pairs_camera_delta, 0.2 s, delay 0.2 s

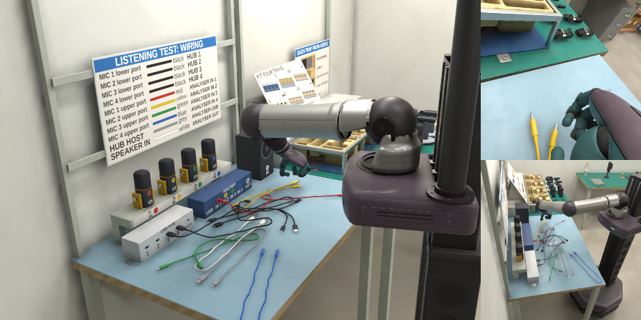R 194 64 1758, -5 86 51, 100 3 5, 17, tips 17 25 106, 17 69 107, 6 44 74, -10 40 66, -21 39 59. Base. Camera 729, -4 -93 -35

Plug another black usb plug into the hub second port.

position x=+6 y=+0 z=+7 rotation rx=+0.4 ry=+5.7 rz=+1.4 grip=+2 thumb thumb_x=+0 thumb_y=-2 thumb_z=+1 index index_x=+0 index_y=+2 index_z=+0 middle middle_x=+0 middle_y=+0 middle_z=+0 ring ring_x=+0 ring_y=+0 ring_z=+1 little little_x=+0 little_y=+0 little_z=+1
